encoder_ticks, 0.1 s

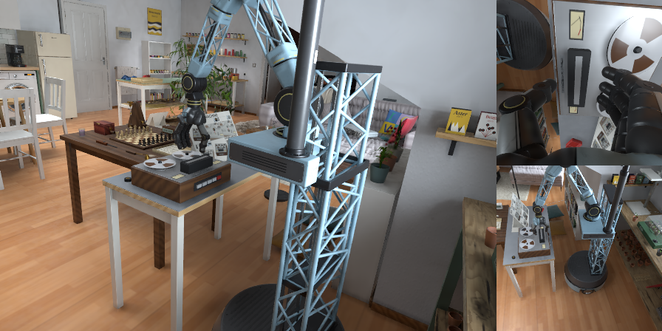R joints -2 27 2 128 -2 25 -2, 555 37 217, 0 0 -100, 99 12 0, 79, tips 0 -54 176, 30 48 178, 0 48 178, -30 48 178. Torso joints 592. Base. Camera -507 1002 630, 57 -75 -33, -78 -63 8
2021,2359,2070,3508,2031,2327,2029,79,0,-54,176,30,48,178,0,48,178,-30,48,178,592,0,0,2048

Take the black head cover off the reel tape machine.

2038,2379,2070,3509,2028,2307,2014,78,0,-51,176,30,49,178,0,49,178,-30,49,178,592,0,0,2048
